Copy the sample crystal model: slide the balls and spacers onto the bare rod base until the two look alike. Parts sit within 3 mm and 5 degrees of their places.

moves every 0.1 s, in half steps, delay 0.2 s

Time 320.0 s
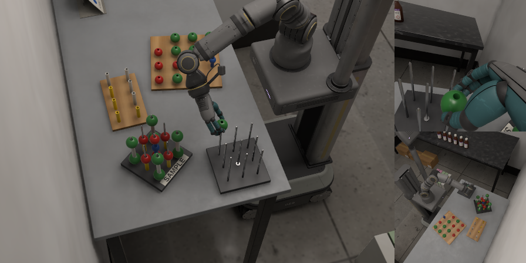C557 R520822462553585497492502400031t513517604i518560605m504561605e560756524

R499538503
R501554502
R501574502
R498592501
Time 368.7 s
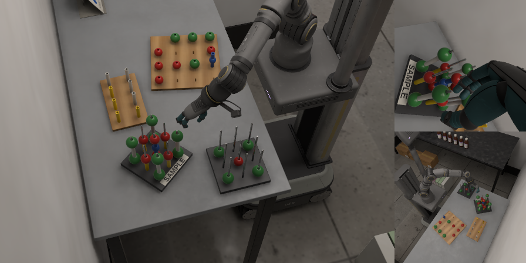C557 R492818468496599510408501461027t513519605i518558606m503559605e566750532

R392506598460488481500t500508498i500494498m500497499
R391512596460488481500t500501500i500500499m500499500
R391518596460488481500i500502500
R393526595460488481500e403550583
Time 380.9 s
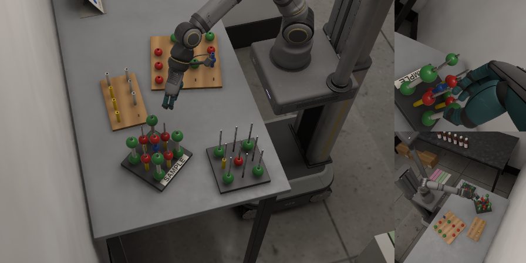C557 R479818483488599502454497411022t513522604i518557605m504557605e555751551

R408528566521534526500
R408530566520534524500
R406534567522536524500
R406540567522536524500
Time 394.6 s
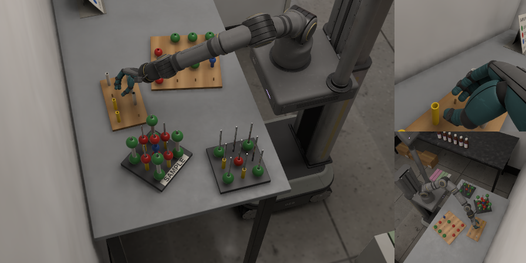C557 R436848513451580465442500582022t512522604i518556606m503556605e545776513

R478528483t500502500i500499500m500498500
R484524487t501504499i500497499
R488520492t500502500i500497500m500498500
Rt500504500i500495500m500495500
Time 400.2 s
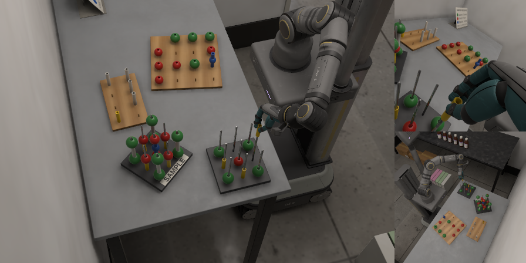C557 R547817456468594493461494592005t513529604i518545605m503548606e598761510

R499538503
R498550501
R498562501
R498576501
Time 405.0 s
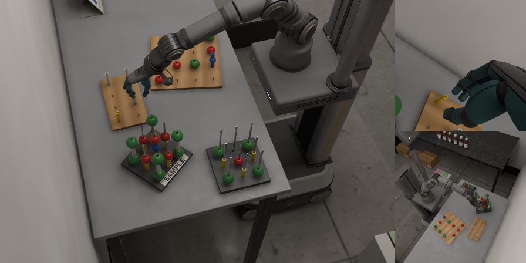C557 R449826494500600495401500486022t512522605i518557605m503557605e546763529

R424594530505462502500
R450588520503470503500
R474574510503478501500
R489550504501486502500
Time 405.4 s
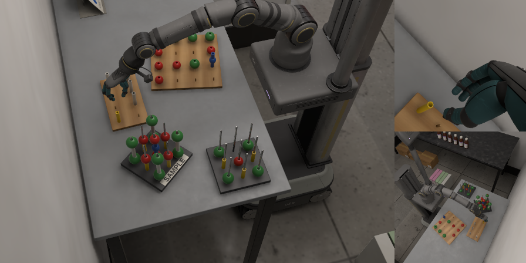C557 R434840500501600500407500463022t512522605i518557605m503557605e531778535

R496526501
R498510501
hold
hold
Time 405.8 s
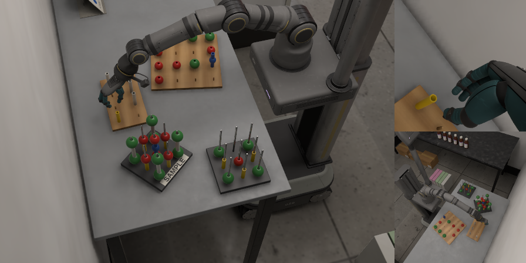C557 R433846500500600500409500458022t512522605i518557605m503557605e528782536

hold
hold
hold
R502500499
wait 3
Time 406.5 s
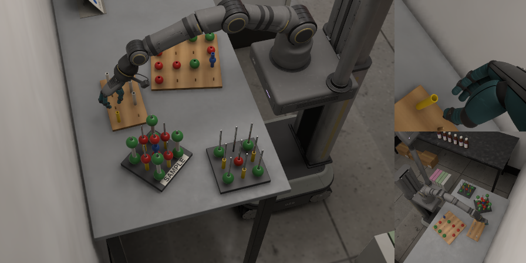C557 R433847500500600500409500458022t512522605i518557605m503557605e528782536

R504508494
R508518486
R511530479
R511536479t500501500i500498500m500498500
R511534483
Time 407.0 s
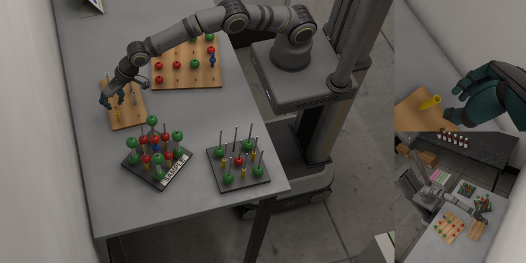C557 R434849498500600500409500458022t512522605i518557605m503557605e529782535

R506526489t500504500i500497500m500498500
R504516494t500506500i500495500m500495500
R502510499t500506500i500495500
Rt500506500i500494500m500495500
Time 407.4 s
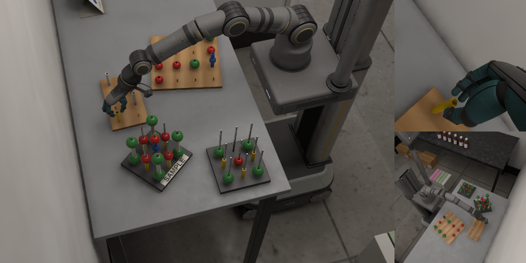C557 R435854495500600500409500458016t513526605i518554606m503554605e528784533

Rt500505500i500494500m500495500
Rt500506500i500494500m500495500
Rt500502499i499498499m501500500
Rt501507497i499497498m500499499
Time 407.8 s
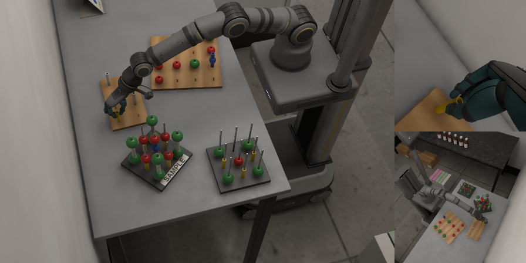C557 R435855495500600500409500458007t513530605i518548606m503549605e528784533

R498498501t501511495i499495497m500498498
R500482500t501512495i500493497m500496498
R500462500t501510497
R501434502500502500500
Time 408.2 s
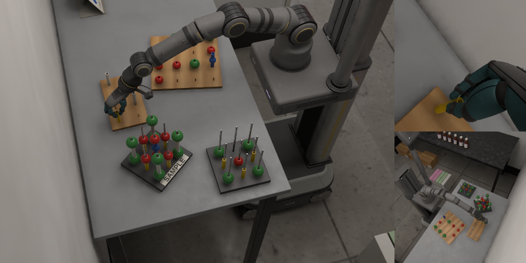C557 R435855495500600500409500458004t513532604i518547605m503550605e528784533

R503410501500506500500i499495498m501495498
R512388498500512500500
R523376493498520501500
R542374488498524501500
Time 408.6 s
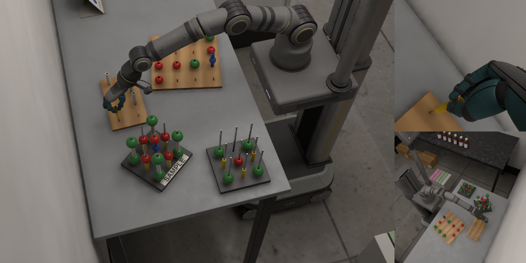C557 R436841495500600500408500461003t513532604i518546604m503550605e531778533

R560380483498526501500
R581394477498528501500
R598412470500530500500
R612432467500530500500
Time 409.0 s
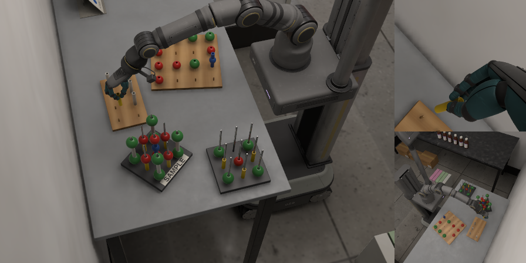C557 R445821492499600499403498474003t513532604i518546604m504550605e543765530

R621450464500530500500
R627466463498530501500
R631478462498532501500
R633490461500532500500
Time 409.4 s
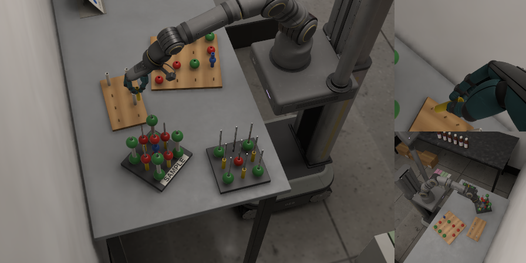C557 R464811486498600498400498492003t513532604i518546604m504550605e560754528

R632498459500532500500
R632504459500532500500i499497499m500494497
R630508460500530500500
R630512460501530502500
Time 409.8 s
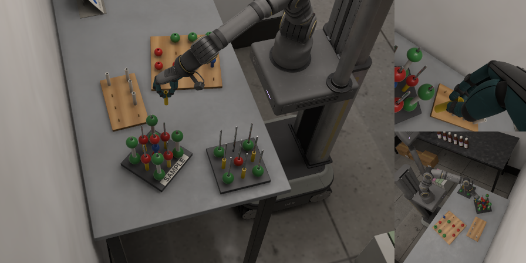C557 R487810479497600497401497511003t513532604i518546604m504550605e573749530

R632514459501530502500
R632514459501528502500
R630516460500526500500
R621514464502524499500t499509497i500496499
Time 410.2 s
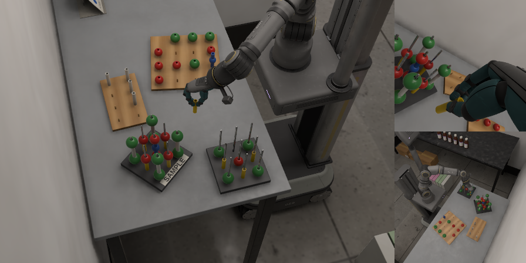C557 R506812473495600497404496526003t514532604i517546605m503550605e580747532

R607512467502520499500
R584508474502516499500
R561504481500510500500
R535502491500506500500e515502490
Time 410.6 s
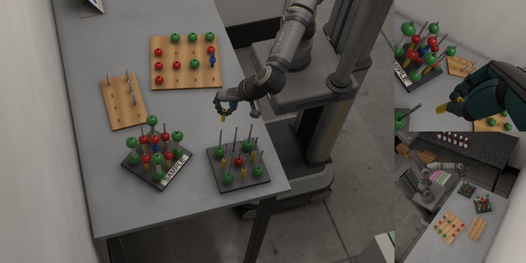C557 R528814466494600499408495540003t513532604i518546605m503550605e584748529

hold
R503500501
hold
hold
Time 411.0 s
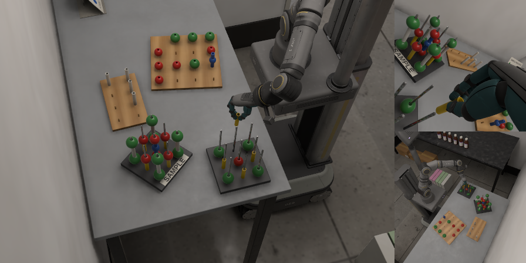C557 R533814464494600499409495542003t513532604i518546605m503550605e586748528

hold
hold
R497498503
R495498504t498509497
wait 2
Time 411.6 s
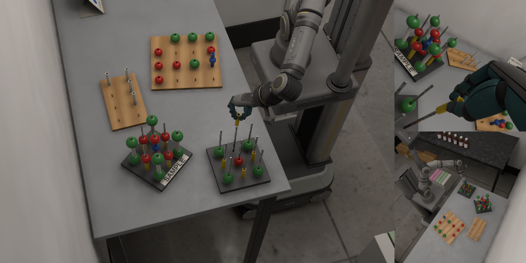C557 R532814464494600499409495542003t513532604i518546605m503550605e586748528

hold
R497502499502500495500
R497506499503500492500
R497512499
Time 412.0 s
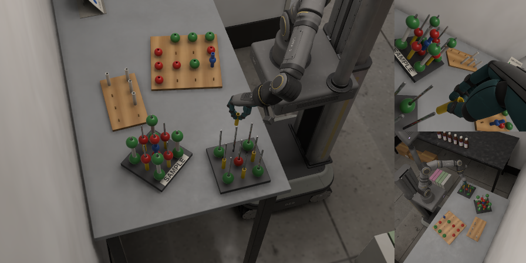C557 R532814465495600499409496542003t512532604i518546605m503550605e585748528

R498516501500500496500
R498518501
R498520501
R498528501
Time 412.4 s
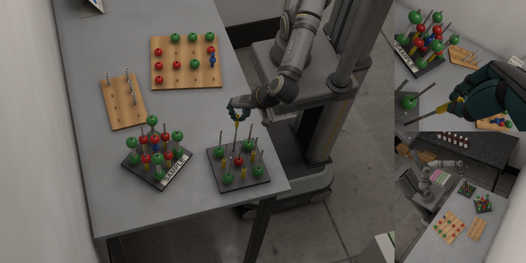C557 R532817464498600500409498542003t512532604i518546605m503550605e585749526

R499536503
R497550503
R497560503
R499574503
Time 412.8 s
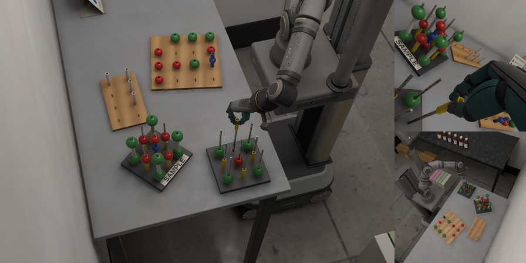C557 R532823464498600500409498542003t512532604i518546605m503550605e585750524

R499582503
R497582503
R497574503t501510497i500497499
R497558503
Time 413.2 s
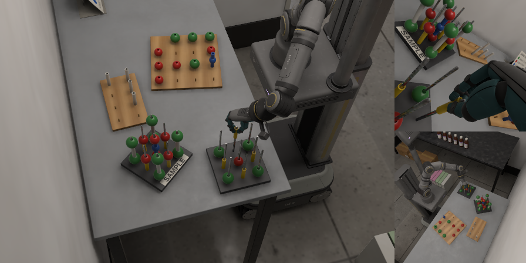C557 R532836464498600500409498542003t512532604i518546605m503550605e585753519

R499542503
R499524503
hold
hold
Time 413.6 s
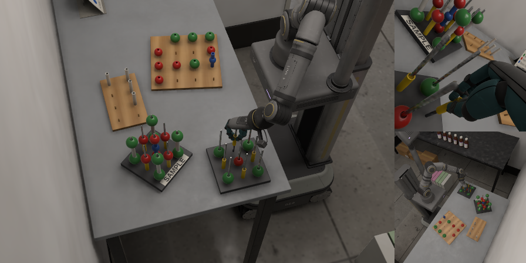C557 R532844464498600500409498542003t513532605i518546605m503550605e586755515

hold
R497498503t500507497i500498499m500496498
R497494503t500503499i500499499m500499499
R497482503t500499500i500501500m500501500
R499464503t500499500m500502500
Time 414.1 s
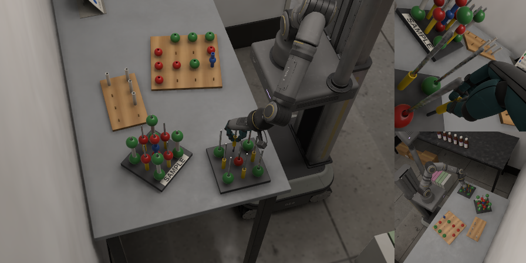C557 R532844464498600500409498542004t513531605i518546605m503550605e586755515

R498438501t500499500i500502500m500502500
R499414503500502500500t500498500i500503500m500503500
R496394512500508500500t499497500i500504500m500504500
R496386527500516500500m500502500
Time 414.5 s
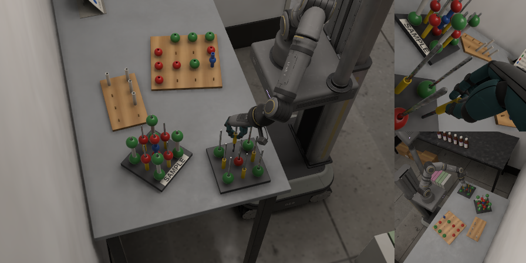C557 R532836464498600500409498542008t513529605i518548605m503552605e585753519

R492396557500526500500m500499500
R488416586502534499500t500499499i500501500
R485442611501540497500i500502500
R482464625501542497500t500497500i499503501m500502501
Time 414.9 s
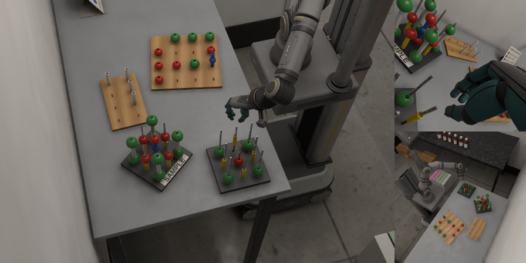C557 R531818472498600500416498554013t512526605i518551605m503553605e584748530

R482484631502544499500t500495500i499506500m501505500
R483496633502546499500
R483506633502546499500m500503500
R482512631500546500500
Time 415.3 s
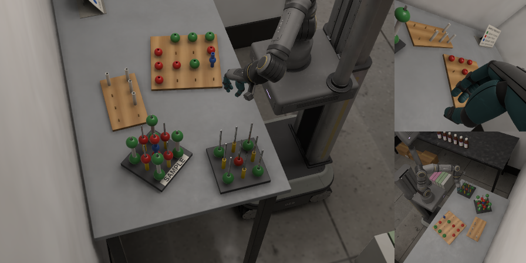C557 R529814493499600500431499573021t512522604i518556605m504556605e582744543

R484520629500546500500
R483526627500548500500
R484534624501548497500e493504554
R484540624501546497500e495504547
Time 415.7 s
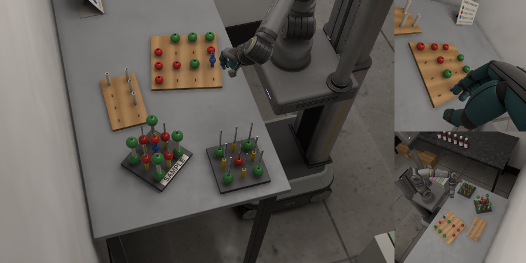C557 R526816515499600500454499589024t512521604i517557605m503557605e581743555

R484546624501544497500
R485552622500544500500
R486562617500544500500
R486570608500542500500
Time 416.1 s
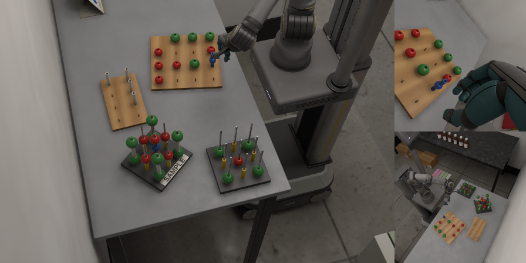C557 R524824536500600500479500598024t512521604i517557605m503558605e581744562

R488572595500536500500
R491570576500530500500
R493560554501522502500
R494546534501516502500
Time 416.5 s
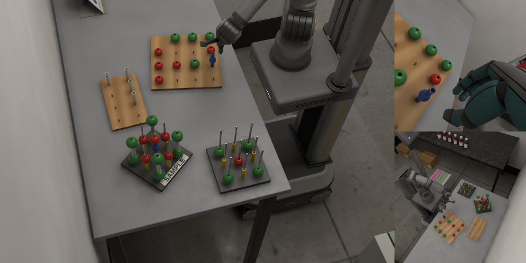C557 R522837554501600499503501600024t512521604i517557605m503558605e580744557

R496528519
hold
hold
hold
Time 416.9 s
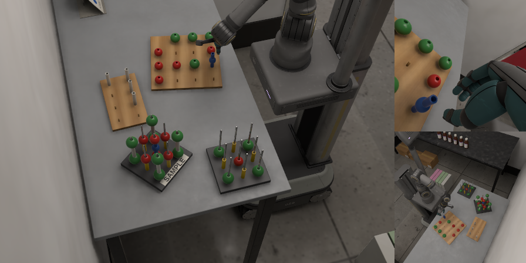C557 R521842557500600500508500600024t512521604i517557605m503558605e578744550

hold
hold
hold
R499500498
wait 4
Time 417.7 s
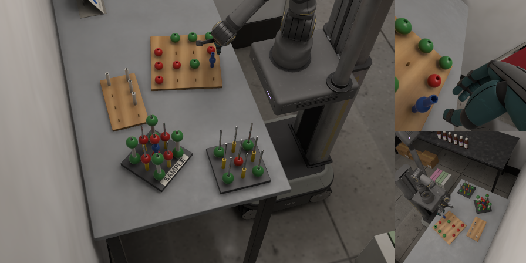C557 R521842557500600500508500600024t512521604i517557605m503558605e578744550

R490510502
R482520503
R474532504
R473538502t501502500i500498500m500498500
R477536501t501503500i500499500m500499500e474520428
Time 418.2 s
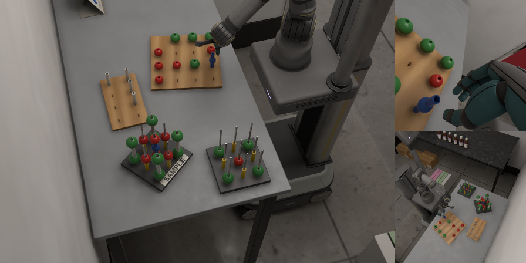C557 R519845557500600500508500600024t512521604i517557605m503558605e575745544

R484528502t501507498i500497499m500498499
R490518502500500500500t500504500i500497500m500496500
Ri500497500m500496500
R498504501i500498501m500496501
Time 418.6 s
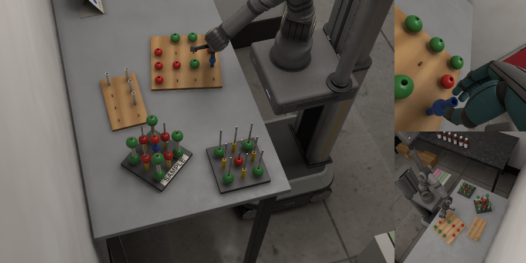C557 R516850557500600500508500600018t513526603i517555605m503556605e571748534

Rt500502500i500497500m500495500
Rt500503500i500496500m500495500
Rt500503500i500495500m500495500
Rt500503500m500495500
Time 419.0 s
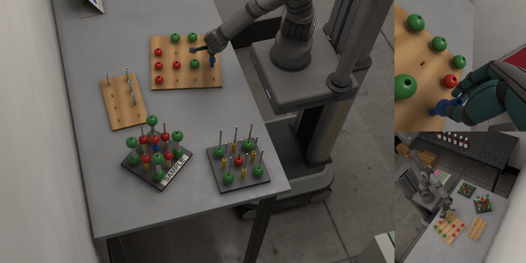C557 R516851557500600500509500600012t513527604i517552605m503550605e571748533

R498496501t500498500i500495500m501500500
R498482501t500504499i500499499m501499499
R499464498t500508497i500497498m501498498
R503440486500494500500t501511497i500497498m500497498
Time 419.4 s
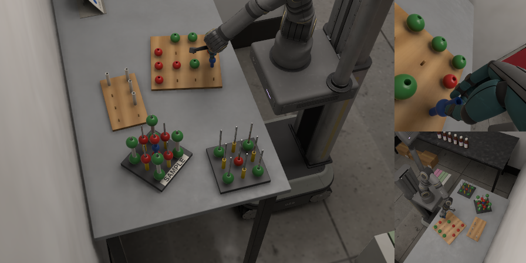C557 R516851557500600500509500600009t513526605i518548606m503548606e572748534

R507422469500488500500t501508498i500497499
R512418437500480500500i500496499
R516420410502472499500t500508498i499495499m500496499
R518426388503466501500t500509497i499494498
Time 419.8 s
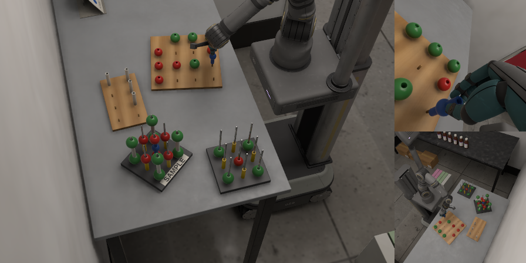C557 R517840554500600500504500600007t513529604i518549605m503548605e577744548

R521432378503462501500
R522436375501460502500t500510497i500493498m500495498
R524440375500458500500
R523444373500458500500
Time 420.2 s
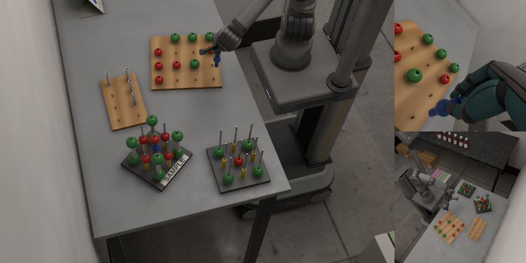C557 R520827533498600501482499598006t513530604i517549605m503548606e580743554

R525448372502456499500
R525450370503456501500
R525452370501456502500
R524456368499456503500
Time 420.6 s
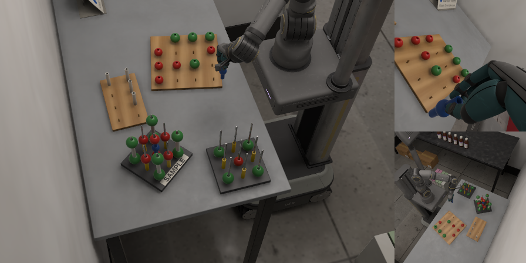C557 R525817511498600502457497590006t513529604i518548605m503547605e581743548

R524460368498456501500
R526464368498456501500
R525470366498456501500e521520427
R525476366499458503500
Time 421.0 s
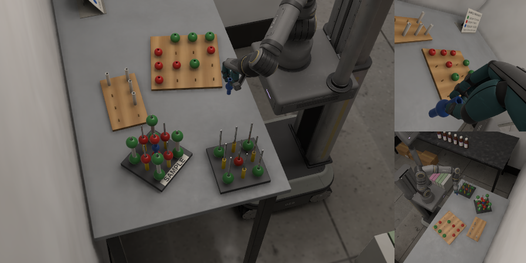C557 R529810488496600501436497577006t513529604i518548605m503547605e583745538

R523484367499460503500
R522496375499466503500
R519510389498470501500
R514518415498478501500
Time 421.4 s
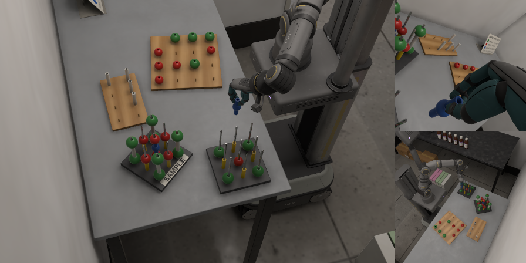C557 R533807465495600500420496559006t513529604i518548605m503547605e586750524

R509518441498484501500
R503512469
R499506487t500508498i499495498m501496499
Rt500506498i499496498m501497499
